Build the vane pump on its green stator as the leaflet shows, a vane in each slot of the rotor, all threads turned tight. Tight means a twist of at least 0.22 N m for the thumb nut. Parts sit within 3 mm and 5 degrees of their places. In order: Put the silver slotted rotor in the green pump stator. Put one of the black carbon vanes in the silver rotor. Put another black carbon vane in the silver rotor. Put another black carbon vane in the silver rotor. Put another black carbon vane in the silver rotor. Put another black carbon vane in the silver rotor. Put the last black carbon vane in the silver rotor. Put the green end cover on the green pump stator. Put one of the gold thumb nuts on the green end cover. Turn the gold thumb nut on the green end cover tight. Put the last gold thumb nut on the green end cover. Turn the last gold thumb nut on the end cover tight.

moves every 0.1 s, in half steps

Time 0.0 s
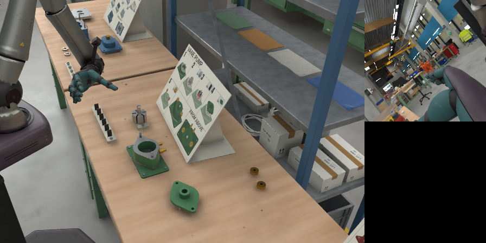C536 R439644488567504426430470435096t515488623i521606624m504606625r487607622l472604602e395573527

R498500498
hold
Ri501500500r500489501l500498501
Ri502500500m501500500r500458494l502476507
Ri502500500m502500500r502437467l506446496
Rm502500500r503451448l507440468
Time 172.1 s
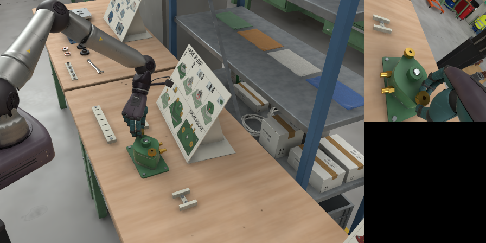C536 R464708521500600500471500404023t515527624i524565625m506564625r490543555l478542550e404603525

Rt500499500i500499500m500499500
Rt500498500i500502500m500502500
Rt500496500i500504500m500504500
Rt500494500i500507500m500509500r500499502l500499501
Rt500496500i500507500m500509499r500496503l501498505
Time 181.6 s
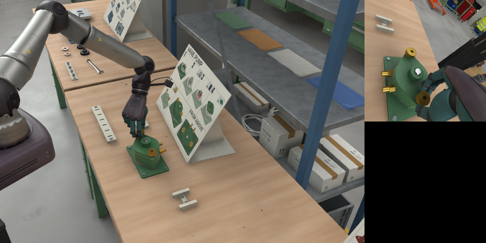C536 R464709521500600500472500404022t515527624i524564625m506564625r490542556l478542551e402604525

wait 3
Rt501509498i499496499m500497499
Rt500501500i500499500m500499500
Rt500498500i500502500m500502500
Rt500496500i500504500m500504500
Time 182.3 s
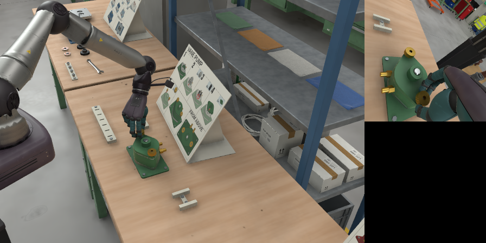C536 R464708521499600500471500404025t516526624i524565626m506565625r490542556l478542551e403604525

Rt500494500i500509500m500508500r500499502l500499501
Ri499508500r500497503l501498505
Rt500498500i499504500r500499506l500499503
Rm500501500r500499504l501498505
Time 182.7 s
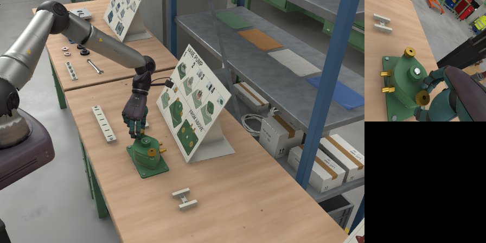C536 R464709521499600500471500404038t515520624i524574626m506573625r490540560l478541554e403604525

R502500498500476500500r500500503l500499504
R500500498500434498500r500500502
R500498498500394498500r500500502l500500502
R498496498500372500500r500500502
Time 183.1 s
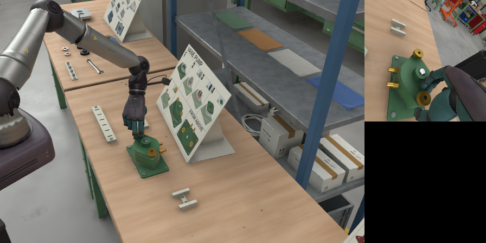C536 R464709521500600500499500400038t515521624i523573626m506573625r490540563l478539558e397602526

R500496498500362500500r500500502l501500501
R500498498500360500500r500500502
R503498496500358498500
R501500494500358498500m501506501
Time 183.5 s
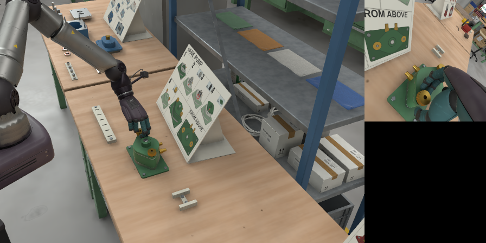C536 R464709521499600500570500428035t515521624i523573626m506568624r490540566l479539559e383594524

R501500494500358498500m501507501
R498498498500358500500
R496498499500358500500m500500501e549466486
R496498499500358500500m500499500
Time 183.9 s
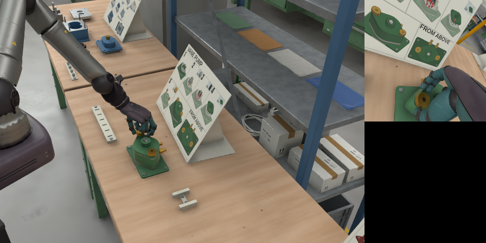C536 R465709521500600499600500501038t515521624i523573626m507574625r490540566l479539559e385587521

R494500499502360500500
R494500497502360500500
R495498495502360502500e609518493
R497498495502360502500
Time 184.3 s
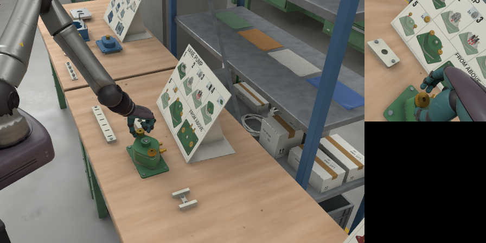C536 R465709521501600499569500572038t515521624i523573626m507573625r490540566l479539559e400587520

R497500495502358502500e601540493
R499500494501360504500
R499500494501360504500e578554495
R499498492501360504500
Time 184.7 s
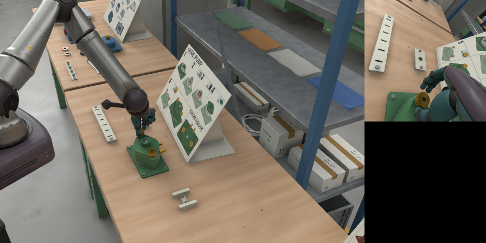C536 R465709522501600499496501600038t515521624i523573626m507573625r490540566l479539559e414593519

R499498492500358502500
R499498492500358502500
R501500494500360502500e521560510
R501500496500360502500
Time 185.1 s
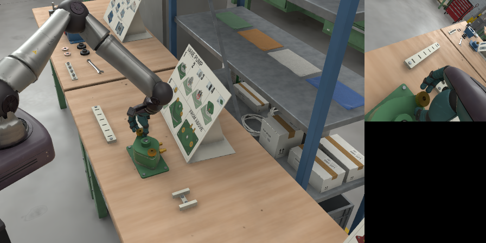C536 R464709521501600500425500566038t515521624i523573626m507573625r490540566l479539559e421602519

R501500496500360502500
R501498496498360502500
R501498496498360500500
R500498498498360500500
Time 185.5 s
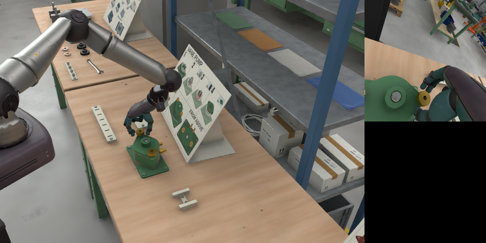C536 R464709521500600501400500492038t515521624i523573626m507573625r490540566l479539559e418610522

R500498498500360500500
R500498500500360502500
R500500500498360500500
R500500500498360500500
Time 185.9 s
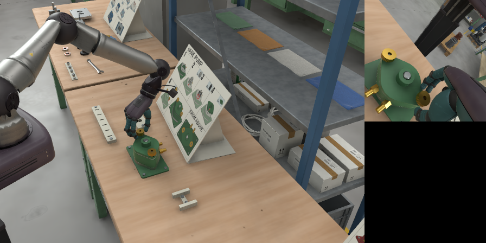C536 R464709521500600501429500430038t515521624i523573626m507573625r490540566l479539559e406613526

R500498498498360500500
R500498498498360500500e371490508
R500496498500384498500e386496502
R500496498500426498500
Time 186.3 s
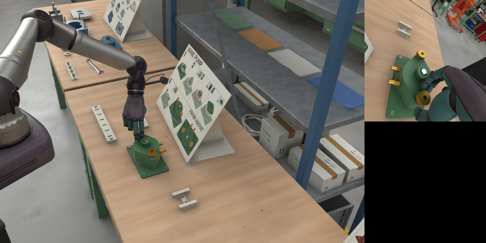C536 R464709521499600500508500400038t515521624i523573626m507573625r490540566l479539559e386612529

hold
hold
R500500498
hold
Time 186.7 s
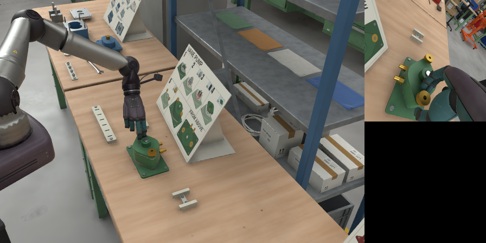C536 R464709521499600500523500403038t515521624i523573626m507573625r490540566l479539559e382612528

Rt500504500i500494500m500495500
R499498496500500500500
Rt500504500i500494500m500495500
Rt499503500i500494500m500495500
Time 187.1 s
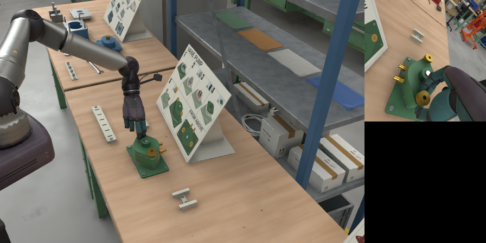C536 R464709521500600500523500403029t516524624i523567626m507568625r490540566l479539559e381612528

R500500498t499503500i500494500m500495500
Rt500503500i500499499m500495500
Rt500502500i500496499m500499500
Rt501508498i499493498m499496498r500501498l500500499
Rt501512497i499491498m499495497r500500497l500500497
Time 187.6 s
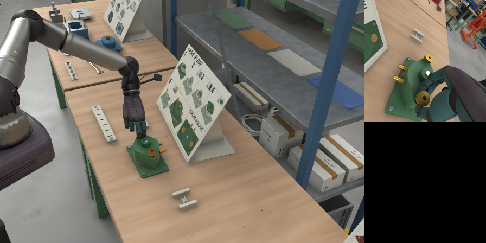C536 R464709521500600500522500403023t515527624i524565626m506565625r490540565l479539559e382612528

Rt501513496i499491497m500494497r500500497
R500498498500508500500m500494498r500500497l501500497
R500498498500544500500i498491497r500500497
R500498498500586500500t501513497i498490498r500500497l501501498
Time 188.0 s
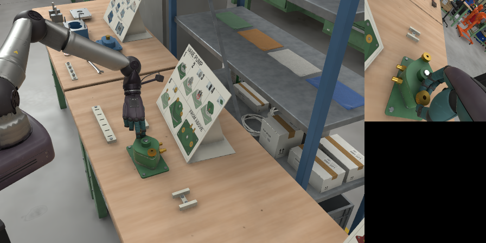C536 R464709521500600500510500400022t515527624i524564625m506565625r490540561l479540555e383612529

R500500498500620500500r500500497l500500498
R500500498500634500500
R500500498502638500500t503515496i498490497m500493497r500501498l500500498
R500498498502640502500
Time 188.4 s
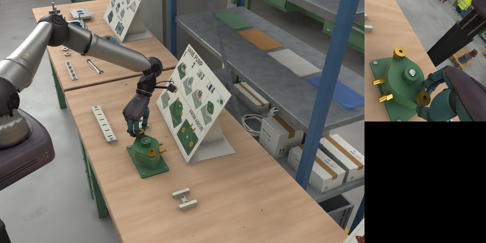C536 R464709521501600500448500415022t514527624i524564626m506564625r491540558l479540553e401615528

R500498500502640502500r499501498l500501498
R500498500502640502500r499501498
R500498498502640500500
R500500498502642500500
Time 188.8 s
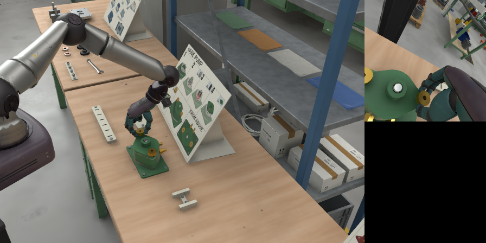C536 R464709521501600500401501487022t515527624i524564626m506564625r490541556l478541551e415612524

R502500498502642500500r500502499l500501499
R502498498502640500500e521458483
R502498498502640500500
R502498498502640500500
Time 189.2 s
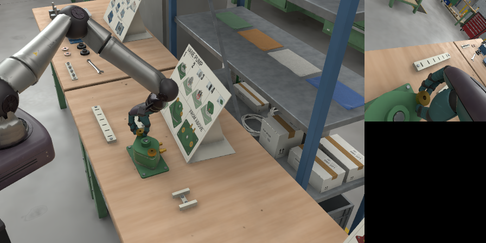C536 R464709521500600500422500563022t515527624i524564626m506564625r490543555l478542550e420605520

R502498498502640500500
R500498498502640500500e466446496
R500498498500640500500
R501498496500640500500
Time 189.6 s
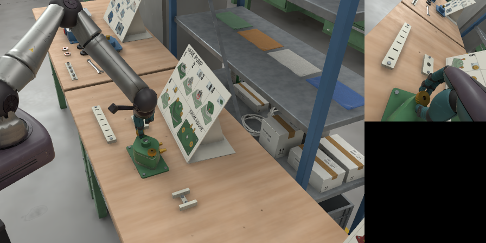C536 R465709521500600500491500600022t516526624i524564626m506563624r490543555l478542550e416596519

R501498496500640498500e424452505
R501498496500638498500t502517496m500495499
R501498496500638498500e397464508
R499498496500640498500
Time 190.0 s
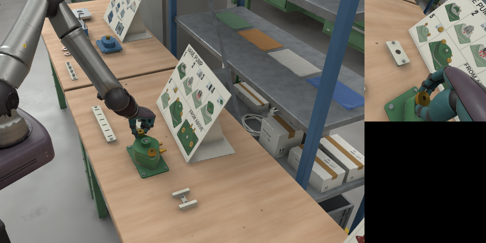C536 R465709521500600500565500576022t516526624i524563626m507563625r490543555l478542550e403589520

R499500496500640500500
R498498498500640500500
R498500498498640500500
R498500500498640500500
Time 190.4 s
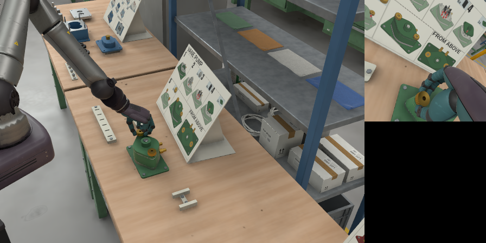C536 R465709521500600500600500506022t516526624i524563626m507563625r490543555l478542550e388586520

R498500500498640500500e444540517
R498500500500640500500
R498500500498640500500
R498498500498638500500
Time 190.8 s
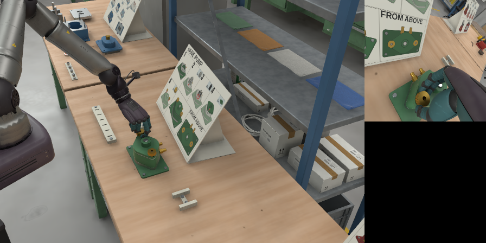C536 R464709520500600501573501432022t515526624i524563626m507563625r490543555l478542550e382592523

R498500502498638500500
R500500500498638502500
R500500500500638502500
R502500500500632502500
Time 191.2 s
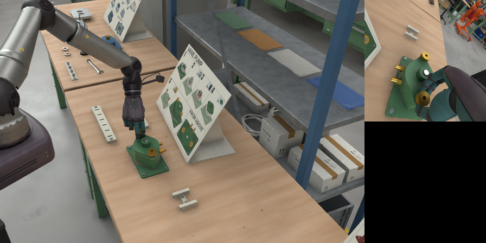C536 R464709521500600500503500400022t515527624i524564626m507563625r490543555l478542550e393601526

R502500500500594502500
R502500500500552502500
hold
hold
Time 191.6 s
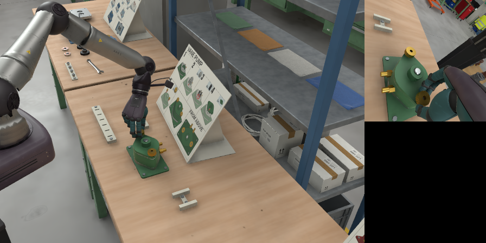C536 R464709521500600500471500404022t515527624i524564626m507564625r490543555l478542550e403604526

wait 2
Rt501508498i499495499m500497499
Rt500499500i500499500m500499500
Rt500498500i500502500m500502500
Rt500496500i500504500m500504500
Rt500493500i499509499m500508500r500499502l500499501
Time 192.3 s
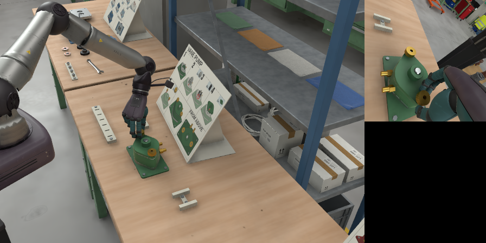C536 R464709521500600500471500404029t515524624i524567626m507568626r490543555l478542550e403605525

Rt500495500i499509499m500508500r500498506l501498505
Rt500498500i499508499m500504500r500499504l500499504
Ri500502500r500497504l501498504
R501498496500476500500i501498500r500499505l501499504
